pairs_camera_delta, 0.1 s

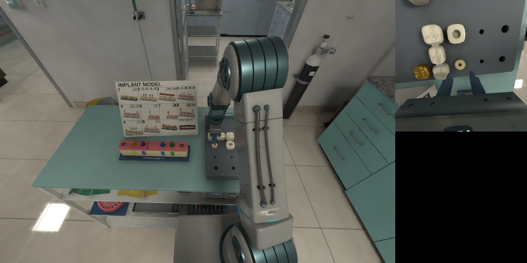R 77 32 809, -1 67 74, -3 74 -67, 36. Base. Camera 736, 0 -66 -75

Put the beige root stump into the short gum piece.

position x=+10 y=+12 z=+15 rotation rx=+0.0 ry=+0.1 rz=-0.1 | base forward=+0 left=+0 turn_left=+0.0
